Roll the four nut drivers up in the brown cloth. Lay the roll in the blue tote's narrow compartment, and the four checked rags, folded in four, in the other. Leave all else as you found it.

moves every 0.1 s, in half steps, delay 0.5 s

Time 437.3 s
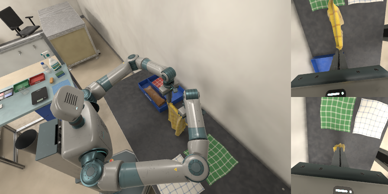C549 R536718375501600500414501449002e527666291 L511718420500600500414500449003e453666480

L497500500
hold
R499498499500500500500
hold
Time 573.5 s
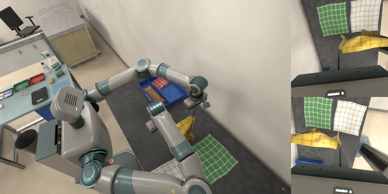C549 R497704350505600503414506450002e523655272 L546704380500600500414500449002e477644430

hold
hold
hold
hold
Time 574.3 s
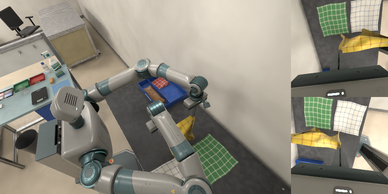C549 R497704350505600503414506450002e523655272 L546704380500600500414500449002e477644430

hold
hold
hold
hold
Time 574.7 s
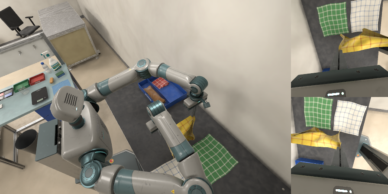C549 R497704350505600503414506450002e523655272 L546704380500600500414500449002e477644430

hold
hold
hold
hold
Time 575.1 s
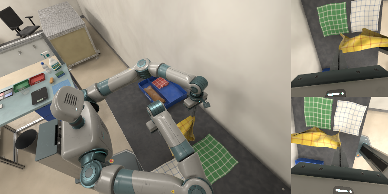C549 R497704350505600503414506450002e523655272 L546704380500600500414500449002e477644430

hold
hold
hold
hold
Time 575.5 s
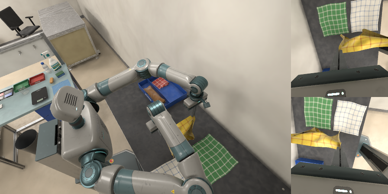C549 R497704350505600503414506450002e523655272 L546704380500600500414500449002e477644430

hold
hold
hold
hold
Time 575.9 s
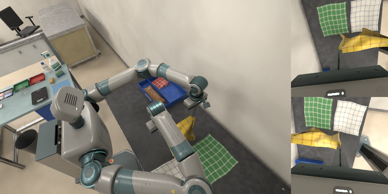C549 R497704350505600503414506450002e523655272 L546704380500600500414500449002e477644430

hold
hold
hold
hold
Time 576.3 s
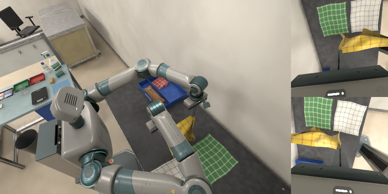C549 R497704350505600503414506450002e523655272 L546704380500600500414500449002e477644430

hold
R491504508 L491504508
R486508514 L486508514
R476518524 L480516525
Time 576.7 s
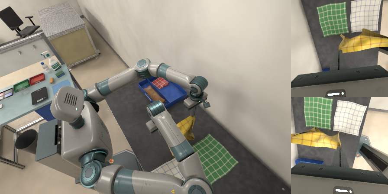C549 R497704350505600503414506450002e523655272 L546704380500600500414500449002e477644430

R470522529 L474522534500500500500
R466526534 L470526538
R466526536 L468526539
R467528538501498501500 L471526539
R468528539 L471526539e487512544
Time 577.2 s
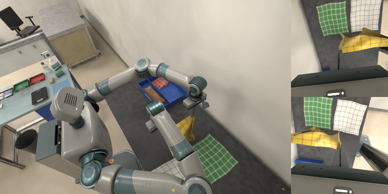C549 R495706352505600503414506450002e524655275 L545705381500600500414500449002e477644433

R470528541 L473528541e484514546
R471528542 L473528544e484510544
R471528545 L471528545e482518548
R473528546 L471528548e482516545
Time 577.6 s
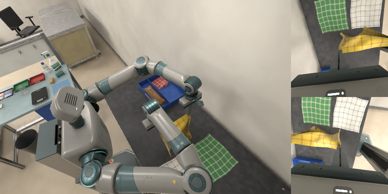C549 R490710358505600503414506449002e525657283 L540710388500600500414500449002e474647442

R470528546 L470528546
R471528545500500500500 L471528545
R471530545 L473530544
R473532544 L473530544
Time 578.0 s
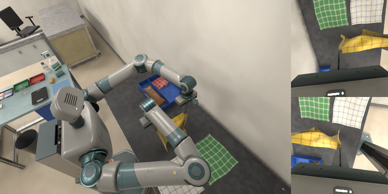C549 R485716365505600503414505449002e526659292 L536715395500600500414500449002e471648451

R474534542 L473534541
R474536539 L473534541
R474536539 L474536539
R474538539 L476536538
